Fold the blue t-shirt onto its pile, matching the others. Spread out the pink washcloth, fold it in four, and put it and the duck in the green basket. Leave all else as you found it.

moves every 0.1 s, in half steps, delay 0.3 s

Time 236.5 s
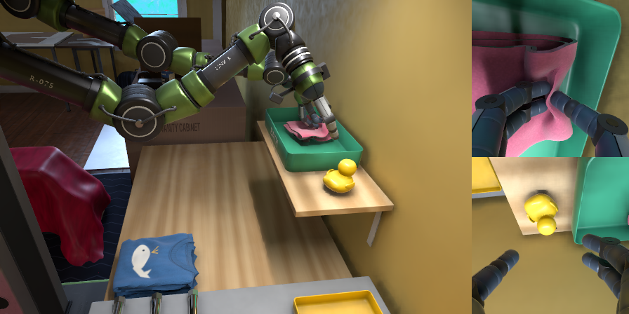C531 R553573417550586507486500599070t500456645i512543647m488543647e449567411 L569605489540592506590460515000t500508643i512491645m488491645e444553491

hold
L490496501t500491496i500507497m500507497
L488494500t500492497i500506498m500506498
L486494500t500496499i500503499m500503499
L484494500t500504501i500496501m500497501
L484490500t500510502i500492501m500492501
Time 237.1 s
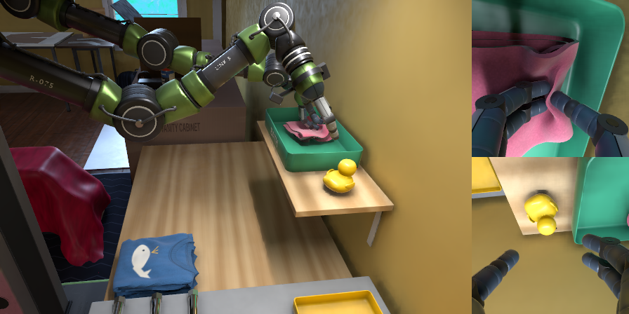C531 R553573417550586507486500599070t500456645i512543647m488543647e450567411 L569606489540591506590460515000t500508643i512491645m488491645e444551491

L486488500t500509502i500493501m500493501
L486484500t500512502i500490501m500490501
L486482500t500505501i500494501m500495501
L484480498500500502500t500507500i500492500m500493500
L482478497499502504500t500503500i500496500m500496500
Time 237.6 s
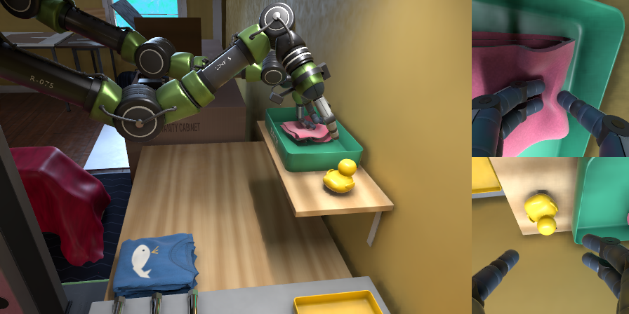C531 R554574417550586507486500599070t500456645i512543647m488543647e450567411 L567605489540591506590459515016t500517645i512485646m488485646e442557491

L480478499499500504500t500505500i500494500m500494500
L478480499499500506500
L478480499499500506500
L480482497
L484488498499500504500
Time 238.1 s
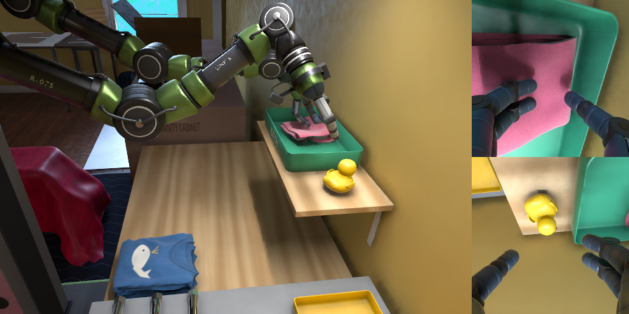C531 R554574417550586507486500599070t500456645i512543647m488543647e449567411 L564601489538592505591461515032t500525646i512476646m488476647e440561491

hold
hold
hold
R498500498500498500500
R501502496500494500500t500501500 L496498501
